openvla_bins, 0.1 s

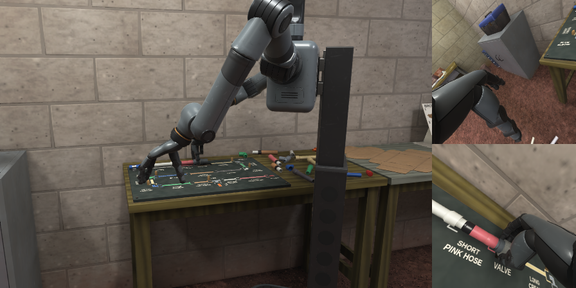R -101 83 1862, 3 97 25, -17 -24 96, 29, tips 10 25 123, 25 68 125, 6 73 126, -14 43 56. L -161 106 1123, -1 98 22, 99 4 -15, 96, tips 17 13 122, 29 -106 123, 6 -107 125, -18 -107 121. Base. Camera 543, 0 -97 -23

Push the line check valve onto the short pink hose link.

128 128 128 128 128 128 37 128 128 128 128 128 128 128 128 128 128 128 128 128 128 128 128 128 128 255 128 128 128 128 128 128 128 128 128 128 128 128 128 128 128
